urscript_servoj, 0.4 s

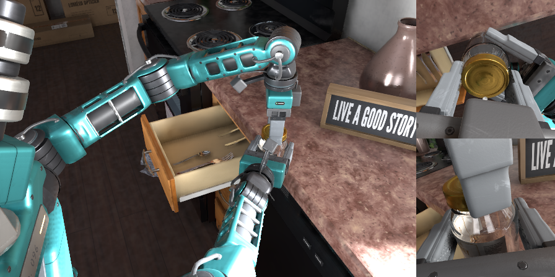R joints 97 -12 -117 63 -37 -17 -31, 561 284 978, 49 86 -12, 87 -50 0, 70. L joints 101 35 -77 61 -91 112 -166, 558 278 1030, 0 0 -100, -23 -97 0, 58. Torso joints 106. Camera 335 -357 1551, 8 77 -63, 99 -13 -3
servoj([1.6996, -0.2016, -2.0337, 1.1041, -0.6390, -0.2910, -0.5437]) # right
rq_move(66) # right
servoj([1.7706, 0.6091, -1.3416, 1.0641, -1.5942, 1.9486, -2.9022]) # left
rq_move(99) # left
set_torso([0.106])

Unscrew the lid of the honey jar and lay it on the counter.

servoj([1.6978, -0.2035, -2.0345, 1.1015, -0.6417, -0.2907, -0.5404]) # right
rq_move(103) # right
servoj([1.8359, 0.6171, -1.4775, 1.0644, -1.5001, 1.8907, -2.6523]) # left
rq_move(136) # left
set_torso([0.107])
